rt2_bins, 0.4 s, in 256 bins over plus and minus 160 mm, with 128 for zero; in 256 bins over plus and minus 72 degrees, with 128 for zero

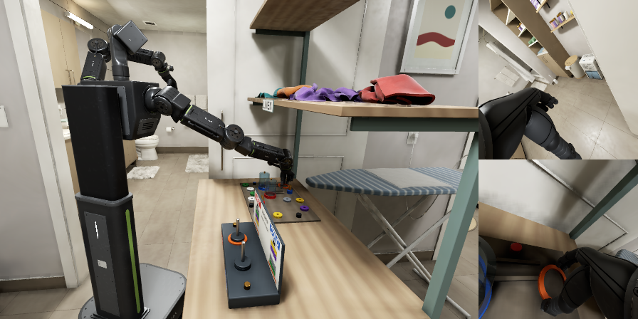R 425 -678 22, -2 7 -100, 98 -19 -4, 57, tips 12 6 104, 21 75 105, 5 77 105, -8 35 49, -18 33 44. L 473 32 492, 0 0 -100, -100 0 0, 81, tips 13 10 103, 18 -89 104, 3 -90 105, -11 -90 102, -24 -88 86. Base. Camera -781 -802 493, 92 29 -27, 31 -95 2

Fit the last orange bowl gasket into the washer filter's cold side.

0 128 127 140 124 127 127 123 129 128 128 128 128 128 128 128 128 128 129 127 128 129 127 128 128 128 128 128 128 0 128 128 128 128 128 128 128 128 128 128 128 128 128 128 128 128 128 128
